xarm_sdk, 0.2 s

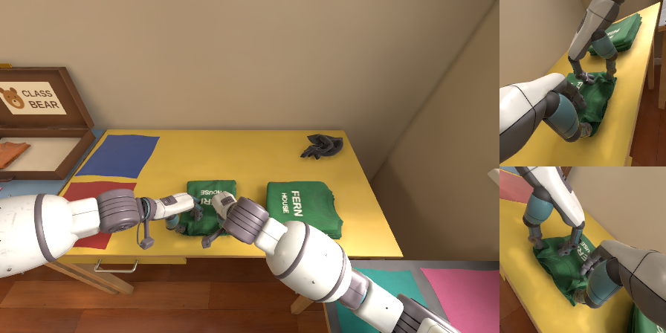R 542 84 776, 7 3 -100, 91 42 8, 39, tips 21 28 153, 30 88 155, 6 87 155. L 536 207 775, 5 -5 -100, -74 67 -7, 37, tips 22 -29 153, 30 -86 154, 6 -86 154. Base. Head 0 48. Camera 203 0 1423, 67 0 -74, 0 -100 0
right.set_servo_cartesian([541.8, 84.0, 776.0, 175.7, -0.1, 114.7])
right.set_gripper_position(279)
right.move_thumb(21.4, 28.1, 153.3)
right.move_index(29.5, 87.7, 154.7)
right.move_middle(5.7, 87.4, 154.6)
left.set_servo_cartesian([535.8, 206.7, 775.4, -176.1, -0.2, -131.8])
left.set_gripper_position(264)
left.move_thumb(21.5, -28.9, 152.9)
left.move_index(30.2, -85.9, 154.3)
left.move_middle(5.7, -86.5, 154.4)
base.move(0.0, 0.0, 0.0)
head.move(0.1, 48.0)

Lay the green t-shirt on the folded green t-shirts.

right.set_servo_cartesian([540.8, 83.1, 776.4, 175.1, -0.1, 114.7])
right.set_gripper_position(267)
right.move_thumb(21.6, 28.7, 153.4)
right.move_index(29.4, 87.2, 154.8)
right.move_middle(5.8, 87.7, 154.1)
left.set_servo_cartesian([533.9, 208.0, 776.0, -175.4, -0.3, -131.9])
left.set_gripper_position(269)
left.move_thumb(21.3, -28.3, 153.2)
left.move_index(30.2, -86.3, 154.2)
left.move_middle(5.7, -87.0, 154.4)
head.move(0.2, 48.0)
